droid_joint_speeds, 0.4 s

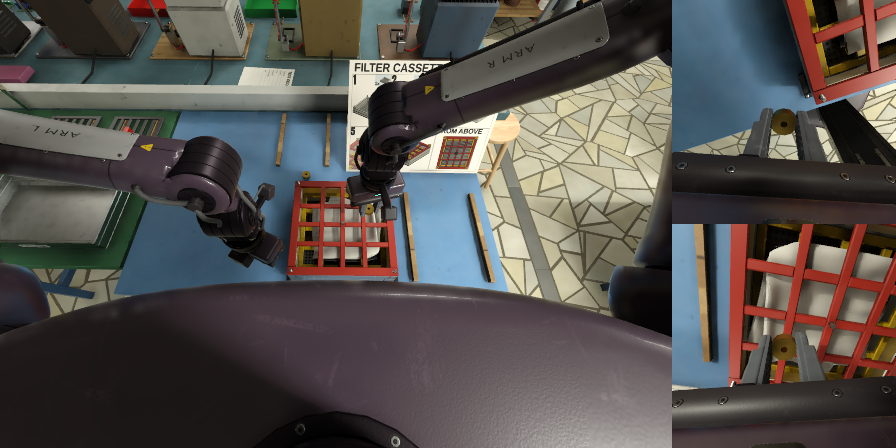R joints 113 18 -130 113 -52 9 -15, 406 -77 131, 0 0 -100, -25 97 0, 24. L joints 99 46 -117 139 -72 -11 154, 284 160 131, 0 0 -100, -43 -90 0, 23. Torso joints 840. Base. Camera 117 2 669, 42 0 -91, 1 -100 0

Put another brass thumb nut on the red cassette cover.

[0.03, 0.22, 0.01, 0.38, -0.06, -0.20, -1.70, 1.00, -0.02, -0.17, 0.05, -0.02, -0.01, 0.02, 0.15, 1.00, -0.004, 0.000, 0.000, 0.000]
